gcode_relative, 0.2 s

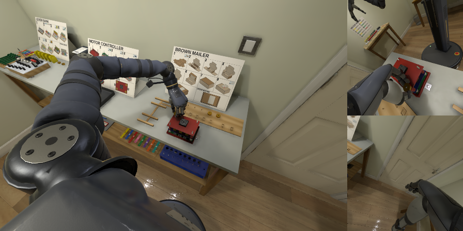R 357 -452 331, 0 0 -100, 100 0 0, 96, tips 15 -12 123, 21 106 124, 4 106 125, -13 107 122, -28 104 102. L 476 323 93, 1 3 -100, 30 95 3, 18, tips 16 -31 125, 24 -63 126, 6 -64 126, -10 -40 66, -21 -39 59. Base. Head 38 50. Camera 109 48 622, 50 40 -77, 62 -78 0

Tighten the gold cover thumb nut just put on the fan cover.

T2 G91 G1 X0.8 Y0.2 Z0.1 A-0.1 B-0.1 C-10.5 S0.8
T2 M100 (thumb) 1.6 -14.6 -9.3
T2 M100 (index) -1.6 8.1 -4.4
T2 M100 (middle) -1.0 8.5 -4.4
T2 M100 (ring) 0.0 0.0 -1.0
T2 M100 (little) 1.0 1.0 -1.0
